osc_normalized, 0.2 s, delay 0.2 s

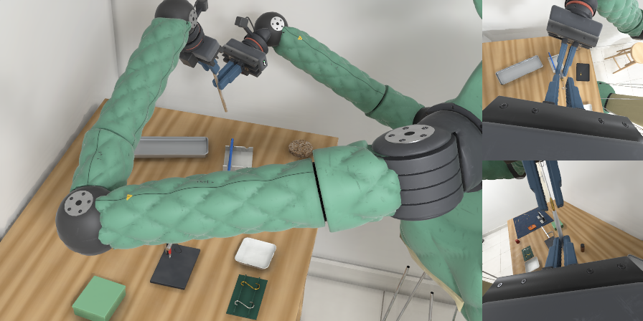R 753 119 1129, -18 93 -33, 98 20 1, 7. L 743 154 1192, 14 -54 -83, -97 -26 1, 14. Camera -389 1003 2053, 60 -50 -63, -63 -78 3

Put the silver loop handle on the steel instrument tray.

[0.000, 0.000, 0.000, 0.000, 0.000, 0.000, 1.00, -0.011, -0.015, 0.003, -0.033, 0.188, 0.532, 0.74]
